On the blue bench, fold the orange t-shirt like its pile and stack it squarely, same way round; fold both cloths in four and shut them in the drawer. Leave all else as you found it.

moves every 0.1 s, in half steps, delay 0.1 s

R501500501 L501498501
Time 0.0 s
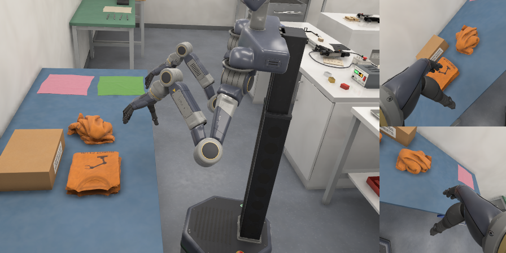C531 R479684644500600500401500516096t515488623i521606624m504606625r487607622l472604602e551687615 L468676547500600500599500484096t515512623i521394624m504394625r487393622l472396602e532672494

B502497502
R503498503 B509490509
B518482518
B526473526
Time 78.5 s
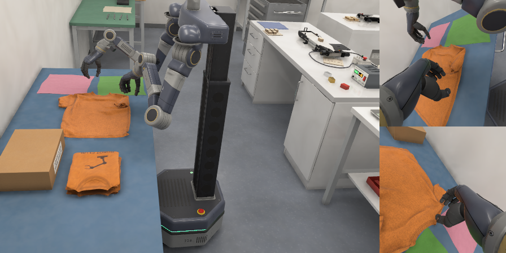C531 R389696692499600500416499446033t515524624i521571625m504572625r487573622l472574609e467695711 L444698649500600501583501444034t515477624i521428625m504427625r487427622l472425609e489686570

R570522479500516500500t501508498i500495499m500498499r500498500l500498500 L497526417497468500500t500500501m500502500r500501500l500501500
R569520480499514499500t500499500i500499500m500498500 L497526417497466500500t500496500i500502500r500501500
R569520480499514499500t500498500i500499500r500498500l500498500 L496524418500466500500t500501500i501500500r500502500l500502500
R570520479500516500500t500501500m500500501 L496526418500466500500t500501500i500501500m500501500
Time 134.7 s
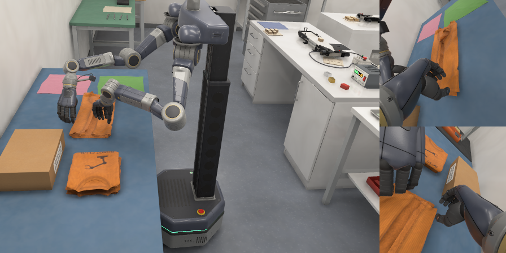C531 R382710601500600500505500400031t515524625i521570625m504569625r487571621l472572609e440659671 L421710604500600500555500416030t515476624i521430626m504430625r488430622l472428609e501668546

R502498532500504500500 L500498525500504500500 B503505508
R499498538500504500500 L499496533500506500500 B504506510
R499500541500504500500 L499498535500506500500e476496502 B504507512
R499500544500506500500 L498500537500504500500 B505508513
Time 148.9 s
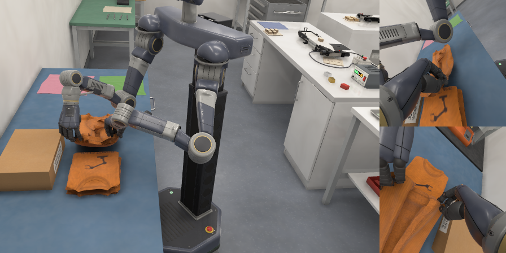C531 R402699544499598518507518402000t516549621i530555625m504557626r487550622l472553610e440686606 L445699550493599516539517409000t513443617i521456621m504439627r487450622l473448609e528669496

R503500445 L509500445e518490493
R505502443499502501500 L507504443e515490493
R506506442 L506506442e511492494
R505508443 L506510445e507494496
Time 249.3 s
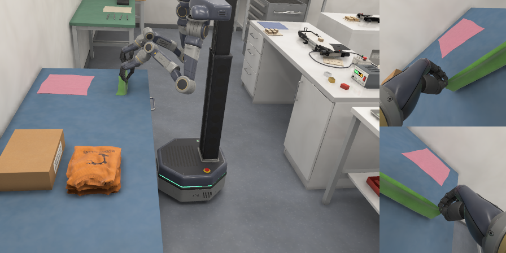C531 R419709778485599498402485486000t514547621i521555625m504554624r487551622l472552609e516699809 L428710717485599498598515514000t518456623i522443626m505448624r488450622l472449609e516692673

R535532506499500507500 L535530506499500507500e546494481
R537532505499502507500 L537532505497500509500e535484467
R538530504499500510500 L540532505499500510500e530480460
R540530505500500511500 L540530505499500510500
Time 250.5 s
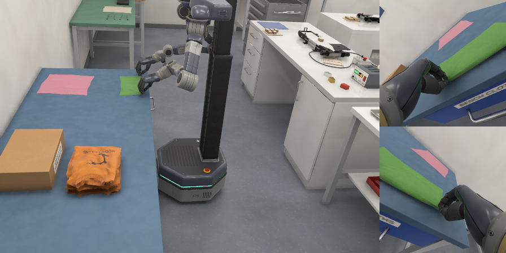C531 R441727781466594496407466487000t514547621i521555625m504554624r487551622l472552609e559679798 L451727720467594495594533513000t518456623i522443626m505448624r488450622l472449609e504671650

R506502503 L497496503499500504500e420466509
Le479490505
R504498501501500501500
hold
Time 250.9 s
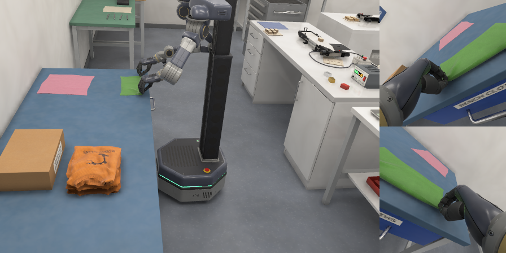C531 R442727782466594496407466487000t514547621i521555625m504554624r487551622l472552609e560678798 L451727721466594495593535513000t518456623i522443626m505448624r488450622l472449609e493667651

hold
hold
hold
R499500501 L503498503
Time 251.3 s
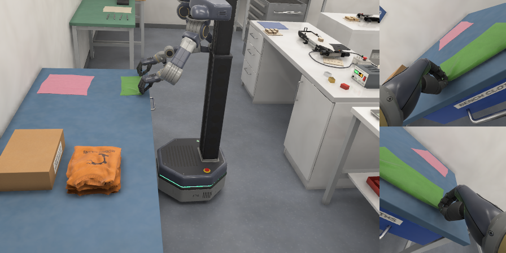C531 R442727782466594496407466487000t514547621i521555625m504554624r487551622l472552609e560678798 L451727721466594495593535513000t518456623i522443626m505448624r488450622l472449609e494667651

hold
hold
R504498501 L501498501
R506498503497498500500t505524487i499482493m501493497r500501500l500502500 L503496503t502472485i497521491m500506497r500499500l500499500
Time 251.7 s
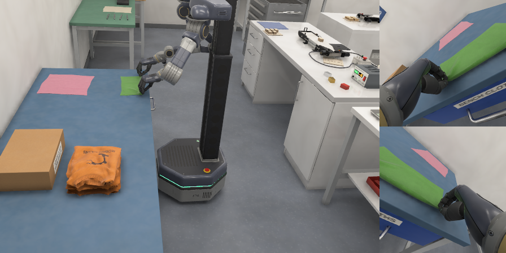C531 R442727782466594496407466487000t514547621i521555625m504554624r487551622l472552609e559679798 L451727721466594495593535513000t518456623i522443626m505448624r488450622l472449609e494667651

R506496503t502507497i499493497m501499499r500505500l500505500 Lt499490495i498510496m499499500r500494500l500495500e507504498
R506496503t501491502i499502500m500504501r500508500l500507500 Lt497506501i498500499m499494501r500492500l500491500
Rt499488503i497504500m500505501l500506500 Lt497510502i496497500m499493502r500492500l500493500
Rt500486503i498504500m500505501l500505500 Lt498511502i498497499m500493501r500495500l500494500
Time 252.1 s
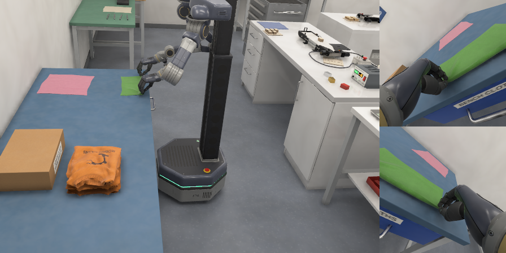C531 R442727782466594495407466487002t515541623i521557625m504557625r487558622l472559609e560678800 L451727721466594495593535513001t516460623i522443625m504443625r488443622l472441609e494668651

Rt500492502i499503500m500502500 Lm500497501
Rt500498500i500501500 Lt500502500i500499500
Lm500501500
hold
R503498500t500501500
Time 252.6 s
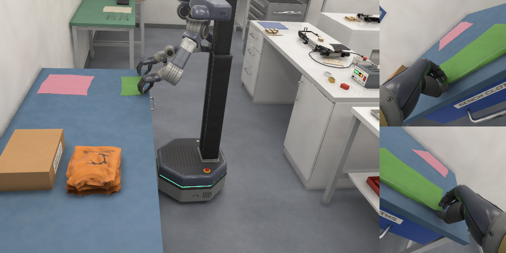C531 R443726782466594495407466487010t515534624i521559625m504559625r487559622l472561609e560678800 L451727721466594495593535513010t515466624i521441626m504441625r488441622l472438609e494668651

hold
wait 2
R506486503501500496500t500494500i500505500m500506500r501507500l500506500 L504484501501500496500t500506500i500494500m500494500r500494500l500494500
R509468503503500491500t500495500i500504500m500504500r501505500l500505500 L507466501503500491500t500504500i500496500m500496500r500495500l500496500
R506452500501500487500t500493500i500507500m500506500r500507500l500507500e489512503 L506452500501500487500t500507500i500494500m500493500r500493500l500493500
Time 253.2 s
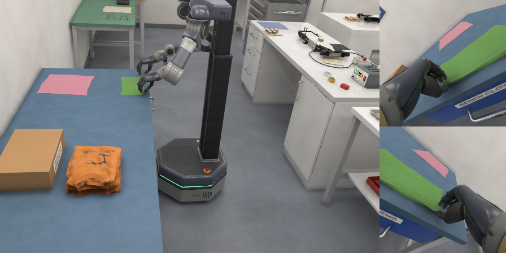C531 R443723782469595496406469487017t515531624i521563625m504563625r488564622l472566609e560678799 L452723721469595496594531513017t515469624i521437626m504437625r488437622l472434609e495666650

R500444500503500483500i500504500e470530510 L499444499503500483500t500504500
R487444499504500482500m500503500e445548505 L487444499504500482500i500497500
R472448498501502482500 L474448498503500483500
R457454495501500482500 L457454495501500482500
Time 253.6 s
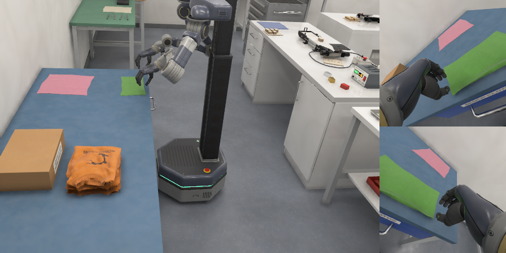C531 R441711781482598497403482487025t515527624i521567625m504567625r487567622l472569609e548688801 L449711720482598498597518514025t515473624i521433626m504433625r488433622l472430609e495662647

R445460494503498483500 L442458494501500482500e477478498
R435466493503500483500 L433466494501500484500e469474501
R429474493503500483500 L429472493503500486500e469474503
R435480496503500486500 L435478493503500489500e473480505
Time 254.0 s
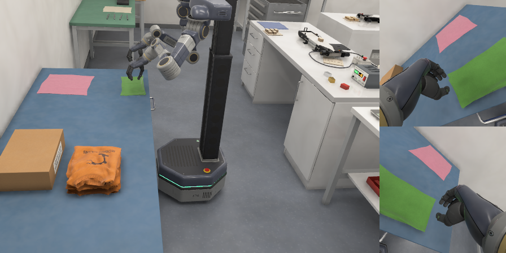C531 R427704779495600499401495486025t515527624i521567625m504567625r487567622l472569609e512699812 L435704719495600499599505514025t515473624i521433626m504433625r488433622l472430609e488657648

R445484494501500490500e386494532 L445484494503500491500e476482505
R466488495500500494500 L466490495501500496500
R489492497 L489496497
R500498500
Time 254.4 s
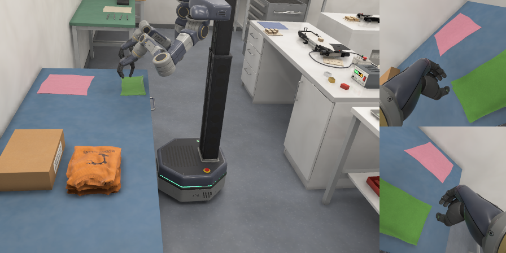C531 R418702779500600500401500487025t515527624i521567625m504567625r487567622l472569609e495698816 L427702718500600500599500514025t515473624i521433626m504433625r488433622l472430609e485654648

hold
L503500500500500500500
L503506500
L504518499r500499500
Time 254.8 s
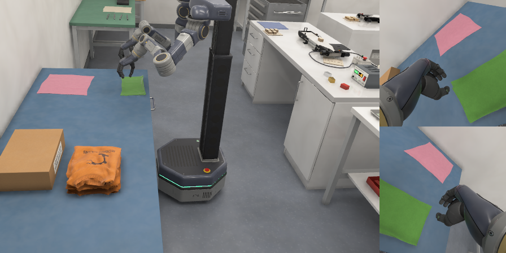C531 R418702778500600500401500486025t515527624i521567625m504567625r487567622l472569609e496698816 L427702717500600500599500514025t515473624i521433626m504433625r488433622l472430609e485655648

L507534496
L510548493t500501500
L510556493i500499500m500499500l500499500e520520500
L508558497e516518501
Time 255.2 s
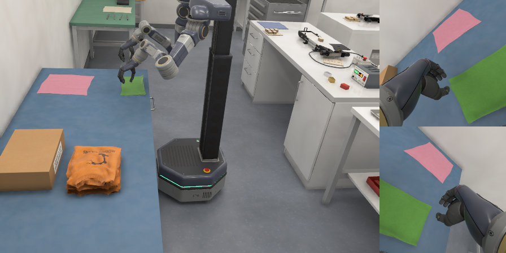C531 R418702778500600500401500486025t515527624i521567625m504567625r487567622l472569609e496698816 L428712716500600500599500514026t515474624i521433626m504433625r488432622l472430609e489659648

L506558497e514520505
L503558500e511522508
L501550501e507520510
L503536500e504514507
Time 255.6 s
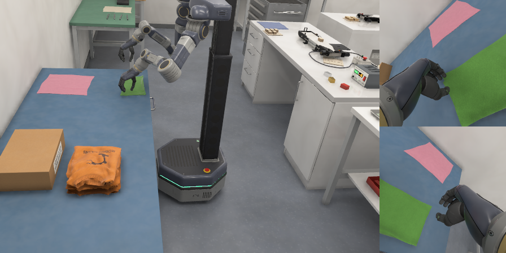C531 R418702778500600500401500486025t515527624i521567625m504567625r487567622l472569609e496698816 L429725716500600500599500514027t515474624i521432626m504432625r488432622l472430609e492664650

L503520500
hold
L501500501
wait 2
L503500500
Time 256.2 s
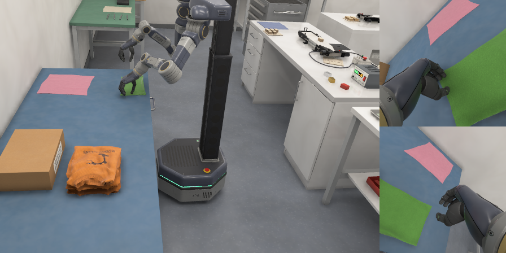C531 R418702778500600500401500486025t515527624i521567625m504567625r487567622l472569609e496698816 L429728716500600500599500514027t515474624i521432626m504432625r488432622l472430609e492665650

L503502500
L501504501
L501506501
hold
L503506500i500501500m500501500r500502500l500501500
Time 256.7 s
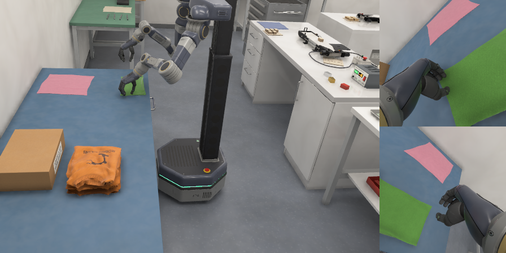C531 R419702778500600500401500486025t515527624i521567625m504567625r487567622l472569609e496698816 L429728716499600500599501514027t515474624i521432625m504432625r488432622l472430609e492665650

Lt501496500i500503500r500506500l500506500
Lt501487497i500507498m500503499
L503504500t502480494i499511497m500505498
Lt502483495m500505499r500503500l501503500
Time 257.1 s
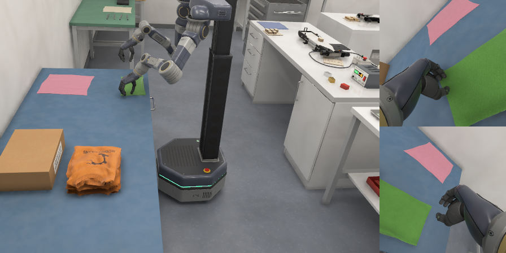C531 R418702779500600500401500486025t515527624i521567625m504567625r487567622l472569609e496698816 L429728716499600500599501514016t515467623i521437624m504434624r488437622l472435609e492665650

Lt502485495i499508498m500505499
L501502501t501491497r500502500l500503500
Lt500494498i500505499r500502500l500503500
L503504500t500498500i500504500m500502501r500503500l500503500
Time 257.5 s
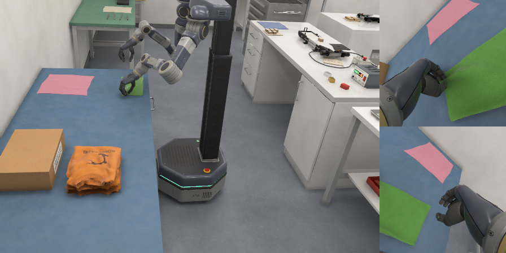C531 R418702779500600500401500486025t515527624i521567625m504567625r487567622l472569609e496698816 L429729716499600500599501514001t516457620i520441624m504439623r488440622l472438609e492665650

Lt500502501i500502500m500501501
Lt499504502i500501500r500502500l500502500
Li501500500l500501500
L504504501t499508503i501497501m500498501r500497500l500497500
Lt499503501i500498501m500499501r500501500l500501500
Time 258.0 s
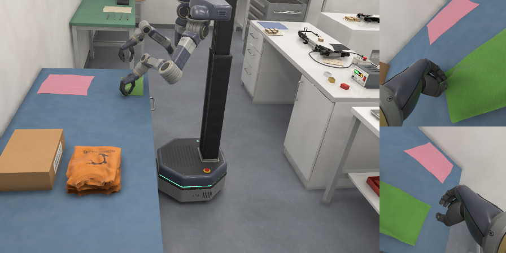C531 R418702779500600500401500486025t515527624i521567625m504567625r487567622l472569609e496698816 L429729716499600500599501514004t516460622i521442624m504440624r488443622l472441609e493665650

Lt500496499i500502500m500501500
L501504501t501489496i500505498m500503499
Lt501490497
L503502500t502485494i499508497m501504499
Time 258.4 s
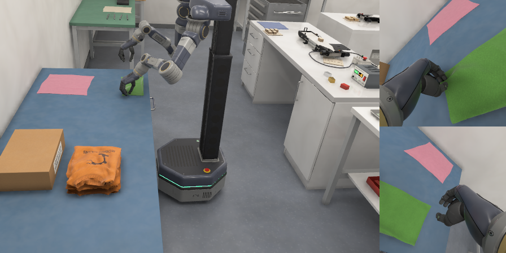C531 R418702778500600500401500486025t515527624i521567625m504567625r487567622l472569609e496698816 L429729716499600500599501514002t516459622i521443624m504441624r488443622l472442609e492665650

Lt502480491i499511496m501505498
Lt504472485i499516494m501508497
L503504500t504470483i499518493m500509497r500501500l500501500
Lt504470483i499519492m500509497
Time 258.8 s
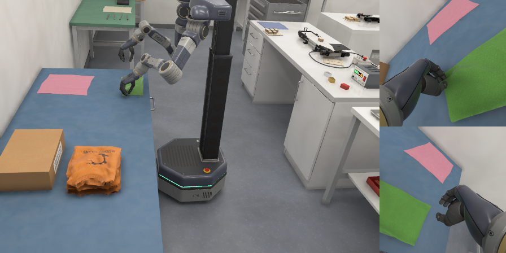C531 R418702779500600500401500486025t515527624i521567625m504567625r487567622l472569609e496698816 L429729716499600500599501514000t516457622i520442625m505442624r488444622l472442609e493665650

Lt504469482i499520491m500509497r500502500l500502500
Li500522491r500502500
Lt506469482i502522491m501509497l500502500
Lm501509496
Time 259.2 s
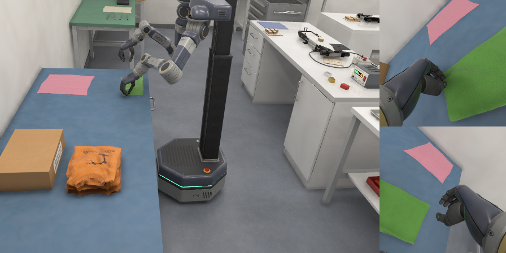C531 R418702779500600500401500486025t515527624i521567625m504567625r487567622l472569609e496698816 L429728716499600500599501514000t517456622i526443625m504443624r488446622l472444609e493665650

L501504501t504469482m500510496r500502500
Ll500501500
hold
Lt504468481i494521490m501510495l500501500
hold
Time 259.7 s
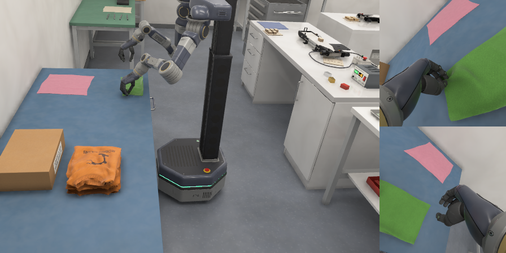C531 R419702778500600500401500486025t515527624i521567625m504567625r487567622l472569609e496698816 L429728716499600500599501514000t517455622i525443625m504443624r488448622l472446610e493665650

L500498500m501510495
L501492501
L501488501499500499500r500501500
L500484500
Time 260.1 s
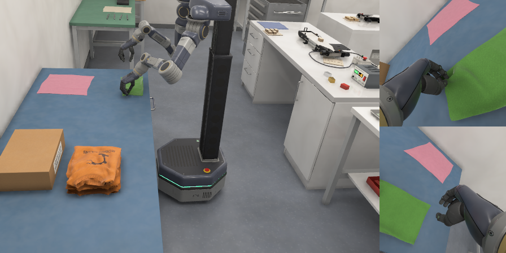C531 R418702778500600500401500486025t515527624i521567625m504567625r487567622l472569609e495699816 L429727716500600500599500514000t517455622i526443625m504443624r488448622l472446609e492665650

L499482501
L500482500l500501500
L500486500
L500492500
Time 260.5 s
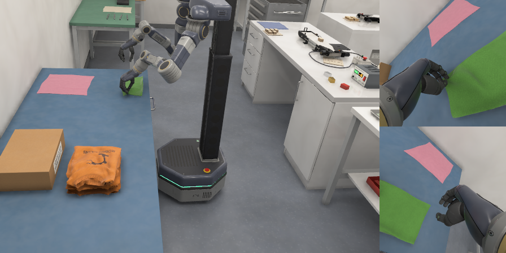C531 R418702778500600500401500486025t515527624i521567625m504567625r487567622l472569609e496698816 L428724715500600500599500514000t517455622i526443625m504443624r488449622l472447610e491663650

hold
hold
L501506501
L504512501
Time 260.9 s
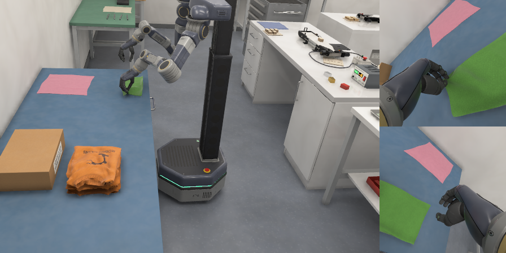C531 R418702778500600500401500486025t515527624i521567625m504567625r487567622l472569609e496698816 L428724716500600500599500514000t517455622i526443625m504443624r488449622l472447609e491664650

L504514501
L503514500
L503514500
L504512501
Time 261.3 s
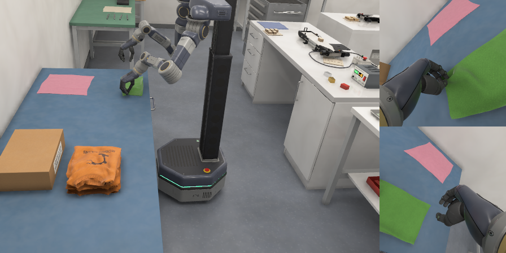C531 R418702778500600500401500486025t515527624i521567625m504567625r487567622l472569609e496698816 L429727716500600500599500514000t517455622i526443625m504443624r488449622l472447609e492665650

L504508501
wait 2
Lt503469482i493521491
Lt502477488i494517493m500508497r500498500l500498500
Lt499497498i495507497m500501499r500493500l500494500
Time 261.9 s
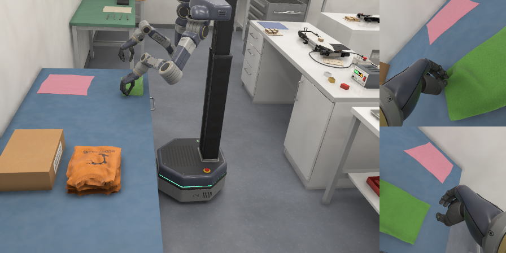C531 R418702779500600500401500486025t515527624i521567625m504567625r487567622l472569609e496698816 L429728716500600500599500514000t517455622i526443626m504443625r488448622l472447609e493666650

Lt498511502i497499499m500496500r500492499l499492500
Lt499513503i496497500m500496501r500492500l501494500
Lt500513503i497496500m500496501l501495500
Lt500512502i498493501m500494501r500495500l501495500
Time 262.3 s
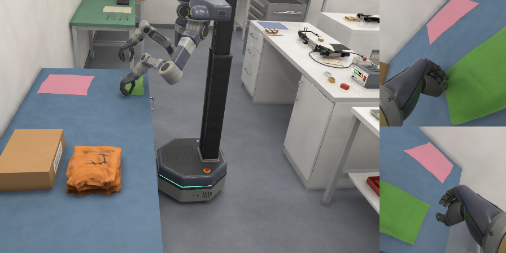C531 R418702778500600500401500486025t515527624i521567625m504567625r487567622l472569609e496698816 L429728716500600500599500514010t515466624i521441625m504441625r488439622l472439609e493666650

Lt500510501i499493501m500493501l500495500
Lt500509500i499494500
Lm501496500
Lt501508500i500493500m501494500r500496500l500496500
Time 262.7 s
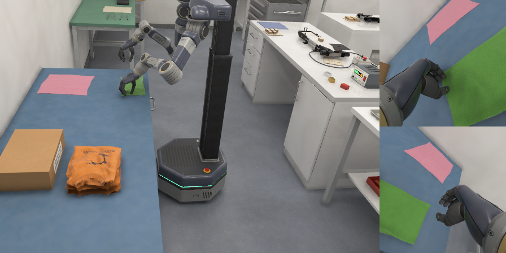C531 R418702778500600500401500486025t515527624i521567625m504567625r487567622l472569609e496698816 L429728716500600500599500514024t515474624i519435625m504435625r488436621l472434609e493666650

hold
Lt501507500i501496500m500493501r500495500l500495500
Li501500500
Lt500502500i501500500m499497500r500501500l500501500
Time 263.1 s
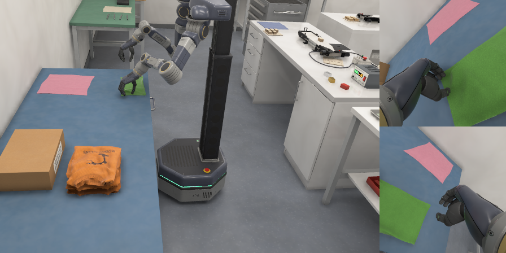C531 R418702778500600500401500486025t515527624i521567625m504567625r487567622l472569609e496698816 L429728716500600500599500514035t515479624i520429625m505428625r488431621l472429610e493666650

Lt500490499i500504500m499503500r500504500l500504500
L501500501t501478495i500509498m500507498
Lt503469490i500515496m500510497
Lt502476492m500508498r500502500l500502500
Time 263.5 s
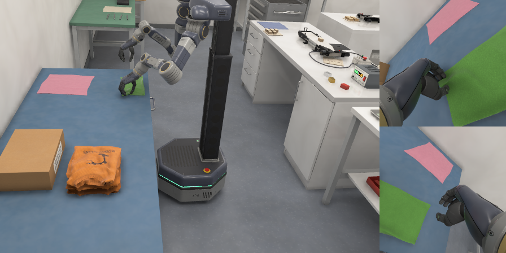C531 R418702778500600500401500486025t515527624i521567625m504567625r487567622l472569609e496698816 L429729716500600500599500514008t516460620i521438623m504435624r488435621l472433610e493666650

Lt500494499i500504499m500503500r500503500l500503500
Lt499504503i500500501r500503500l500503500
Lt499506503m500501501r500504500l500504500
R501498501t500499500i500501500m500501500r500501500l500501500 L501496501t499508503i500499501m500501501
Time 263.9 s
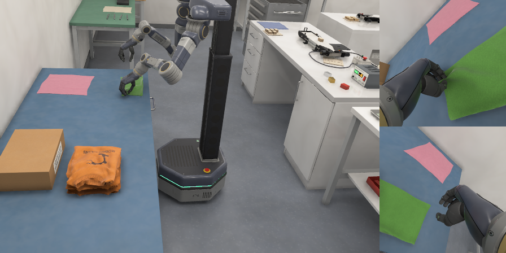C531 R418702778500600500401500486025t515527624i521567625m504567625r487567622l472569609e496698816 L429729716500600500599500514004t516458621i521440624m504437624r488438621l472436610e493666650

R494498500 L501484501t499507503r500503500l500503500e493488496
R484498499t500498500i500502500m500502500r500503500l500502500 L500466500e490482493
R474498498i500502500 L497448500t500505501i500497500m500498500r500499500l500499500e489478492
R469498498t500497500i500503500m500502500r500503500l500503500 L492436500t500507501i500496501m500497501r500494500l500494500e483474492
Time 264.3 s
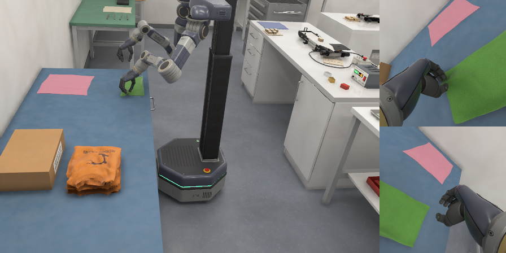C531 R415702778500600500401500486028t515525624i521568625m504569625r487570622l472571609e492697817 L429722715500600500599500514012t515465623i521438624m504438625r488441621l472439610e491662649

R466498498 L480432503503500500500t500511501i500492501m500492501r500490500l500489500e477472495
R467498499t500497500i500502500m500502500r500502500l500502500 L468436502t500507501i500495501m500495500r500492500l500492500
R469498501m500502500 L452442501500500500500t500507500i500494500m500494500r500492500l501493500
R472500501i500501500l500501500 L442448502t500503500i500498500m500498500r500497500l501497500
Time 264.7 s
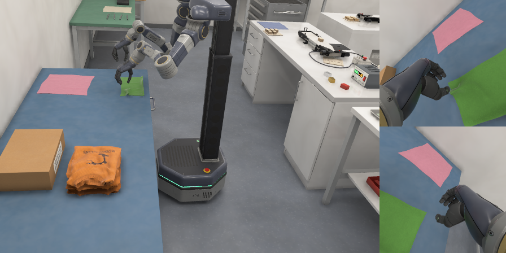C531 R407701778500600500401500486034t514523624i521571625m504571625r487572622l472573609e485696818 L421708716500600501599500514029t515475624i521431625m504431625r488431621l472429610e485656649

R479500502i500501500 L448460502t500504500i500497500m500497500r500497500l500497500
R487498504 L462474502e473478510
R496498501 L482486502
hold
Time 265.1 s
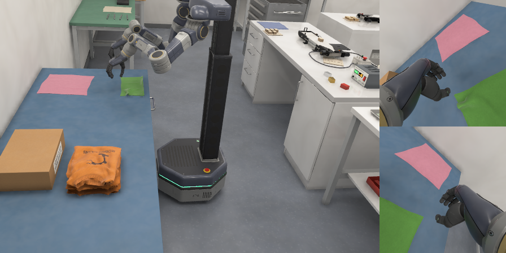C531 R403702778500600500401500486035t514522624i521572625m504572625r487572622l472574609e482695818 L412701716500600501599500514035t515478624i521428625m504428625r487428621l472426610e479652651

R503498500
hold
B501500500
B507501500
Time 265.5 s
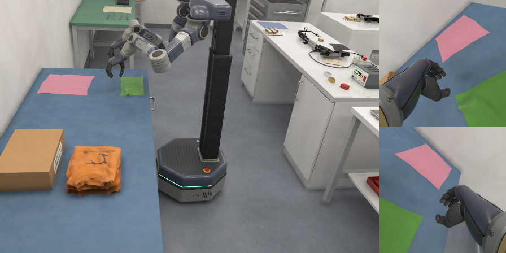C531 R403701778500600500401500486035t514522624i521572625m504572625r487572622l472574609e482695818 L412701716500600501599500514035t515478624i521428625m504428625r487428621l472426610e479652651

B519503499
B532505498
B540506498
B543507498
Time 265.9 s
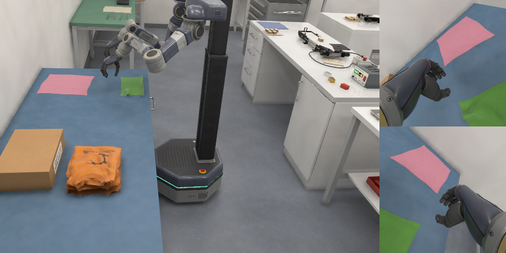C531 R392701775500600500401500487035t514522624i521572625m504572625r487572622l472574609e470694815 L400701713500600501599500513035t515478624i521428625m504428625r487428621l472426610e466652648

B542506498
B535505498
B524504499
B511502499
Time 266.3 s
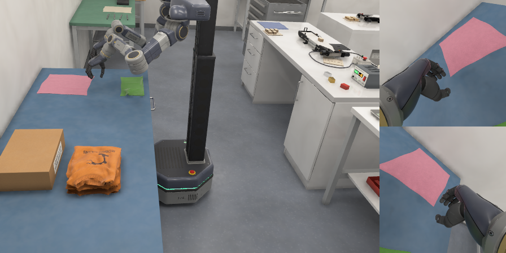C531 R376702771500600500401500487035t514522624i521572625m504572625r487572622l472574609e456695810 L384702709501600501599499513035t515478624i521428625m504428625r487428621l472426610e451652643

hold
L506496503
hold
hold
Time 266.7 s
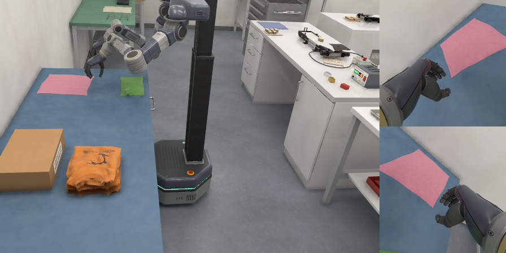C531 R377701771500600500401500488035t514522624i521572625m504572625r487572622l472574609e455695810 L385701709500600501599500513035t515478624i521428625m504428625r487428621l472426610e450652643

hold
hold
hold
hold
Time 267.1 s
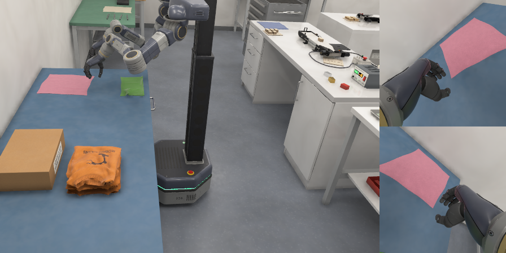C531 R376701771500600500401500488035t514522624i521572625m504572625r487572622l472574609e455695810 L384702709500600501599500513035t515478624i521428625m504428625r487428621l472426610e450652643

hold
R486502500 L483502500
R465506499500502500500 L462506499500502500500
R443512498 L441510498
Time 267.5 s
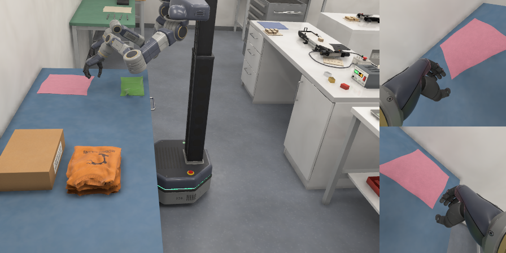C531 R372702771500600500401500488035t514522624i521572625m504572625r487572622l472574609e452693811 L380702709500600501599500512035t515478624i521428625m504428625r488428621l472426610e449652645

R426514498500502500500 L422514497500502500500e467492529
R421514499 L414514497499504501500e462488533
R421514499499504501500 L414514497e461490537
R419514497 L415514499500502503500e461494543
